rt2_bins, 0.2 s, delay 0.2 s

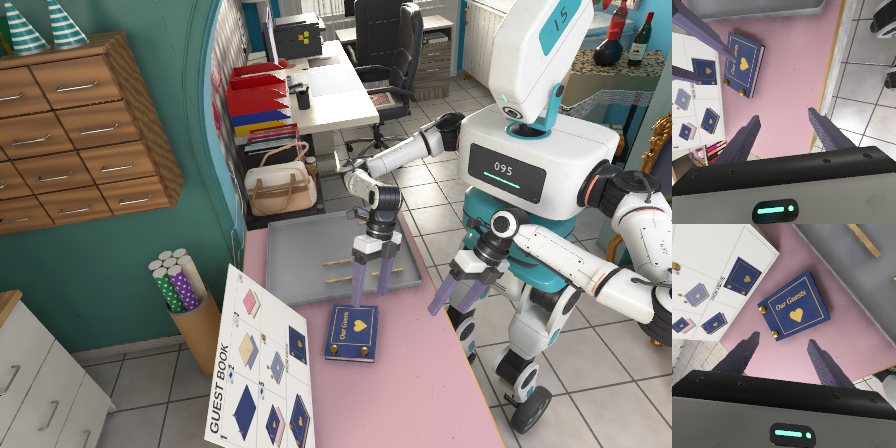R 527 -79 149, 37 12 -92, -92 -11 -38, 90. L 406 74 140, 41 -20 -89, -87 21 -45, 90. Base. Camera 930 458 917, -42 -67 -62, -79 60 -11

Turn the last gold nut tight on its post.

0 128 128 128 128 127 129 76 128 128 128 128 128 128 77 128 128 128
